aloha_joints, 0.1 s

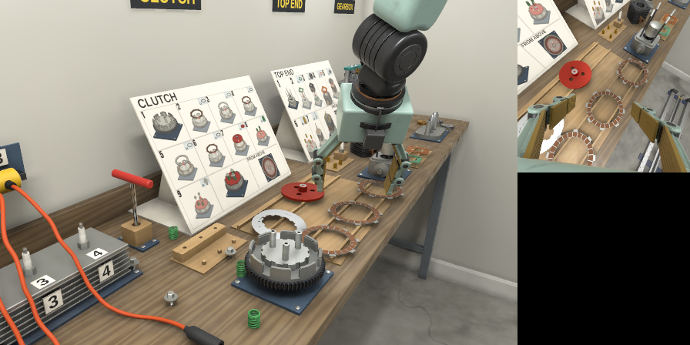R joints 25 44 113 -89 16 -58, 749 -438 904, 22 -41 -89, -87 -49 0, 135. Torso joints 156. Camera 481 374 1250, 50 -79 -36, -84 -54 2
[0.436, 0.770, 1.969, -1.557, 0.280, -1.015, 0.77, 0.156]

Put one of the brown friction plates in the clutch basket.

[0.438, 0.796, 1.971, -1.672, 0.312, -0.872, 0.77, 0.156]
